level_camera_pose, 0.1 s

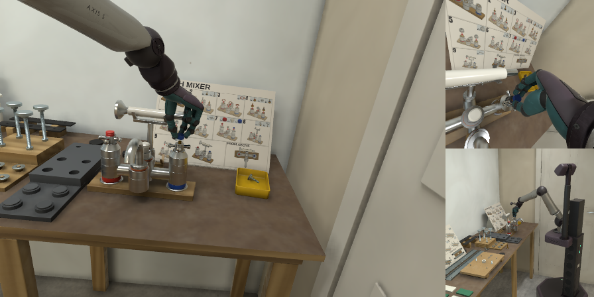R -82 229 661, -1 100 6, 70 -4 71, 12, tips 15 31 124, 24 57 126, 6 60 125, -10 42 56, -22 42 51. Base. Camera 407, 4 36 93, 99 -12 0
R479557415499600506570496571012t500500500i500500500m500500500r500500500l500500500 B500500500

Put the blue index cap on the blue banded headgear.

R479558416499600506570496571000t501514496i498492497m500494498l501499501
